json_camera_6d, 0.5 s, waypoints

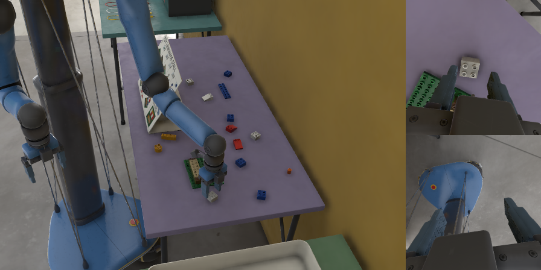R -498 114 1340, -4 76 65, -75 41 -53, 94. L 32 205 1547, -4 76 64, -78 37 -49, 49. Base. Camera 1969, 4 -76 -65
{"right": {"position": [-0.498, 0.114, 1.340], "rotation": [0.664, 0.505, -0.551, -0.747, 0.407, -0.526], "gripper": 0.094}, "left": {"position": [0.032, 0.205, 1.547], "rotation": [0.619, 0.525, -0.584, -0.784, 0.375, -0.495], "gripper": 0.049}, "base": [0.000, 0.000, 0.000]}

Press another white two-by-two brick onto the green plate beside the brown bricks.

{"right": {"position": [-0.498, 0.115, 1.341], "rotation": [0.664, 0.506, -0.551, -0.747, 0.407, -0.526], "gripper": 0.094}, "left": {"position": [0.036, 0.219, 1.566], "rotation": [0.633, 0.518, -0.576, -0.773, 0.384, -0.505], "gripper": 0.049}, "base": [0.000, 0.001, 0.000]}
